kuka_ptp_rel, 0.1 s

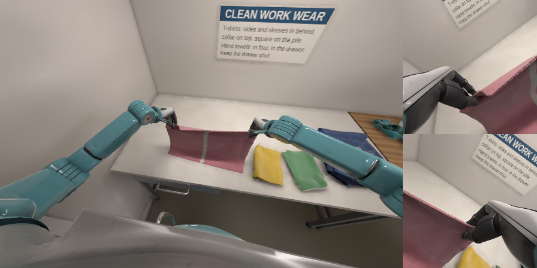R joints 58 40 -73 100 28 -60 71, 541 -144 1034, 10 17 -98, 99 -1 10, 0, tips 13 38 125, 22 49 125, 3 49 126. L joints 31 37 -33 100 30 -63 38, 540 231 1030, 10 -17 -98, -100 0 -10, 2, tips 13 -38 125, 22 -53 126, 1 -55 126. Torso joints 465. Base. Head 10 50. Camera 102 13 1518, 63 11 -77, 18 -98 0

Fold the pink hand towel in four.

R: PTP_REL {A1 0.83, A2 0.36, A3 0.35, A4 1.10, A5 0.78, A6 -1.10, A7 -0.10}
R: GRIP(0.5)
L: PTP_REL {A1 0.74, A2 0.33, A3 0.30, A4 0.98, A5 0.57, A6 -1.29, A7 0.19}
L: GRIP(0.0)
SET_torso({t1 -8.0})
